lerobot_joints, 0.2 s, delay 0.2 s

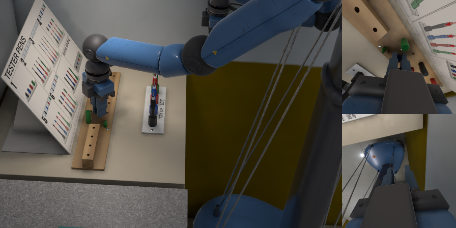R joints 8 -32 140 0 -107 -8, 233 -236 1006, 1 0 -100, 0 -100 0, 30. L joints -26 34 47 0 -80 69, 566 -22 899, 0 0 -100, 67 -74 0, 11. Torso joints 828. Base. Camera 358 1171 1943, 0 -75 -66, -100 -4 5
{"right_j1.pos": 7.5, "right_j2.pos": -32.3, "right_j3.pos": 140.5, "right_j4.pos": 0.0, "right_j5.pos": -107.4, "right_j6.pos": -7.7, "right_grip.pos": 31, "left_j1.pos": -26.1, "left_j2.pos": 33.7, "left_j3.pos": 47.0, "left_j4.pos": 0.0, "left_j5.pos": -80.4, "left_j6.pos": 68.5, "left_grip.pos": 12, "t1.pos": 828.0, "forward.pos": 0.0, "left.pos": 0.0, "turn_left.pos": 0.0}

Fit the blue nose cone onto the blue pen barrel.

{"right_j1.pos": 7.6, "right_j2.pos": -32.3, "right_j3.pos": 140.5, "right_j4.pos": 0.0, "right_j5.pos": -107.4, "right_j6.pos": -7.7, "right_grip.pos": 31, "left_j1.pos": -29.0, "left_j2.pos": 25.1, "left_j3.pos": 73.3, "left_j4.pos": 0.1, "left_j5.pos": -98.0, "left_j6.pos": 93.4, "left_grip.pos": 0, "t1.pos": 828.0, "forward.pos": -0.1, "left.pos": -0.1, "turn_left.pos": 0.0}
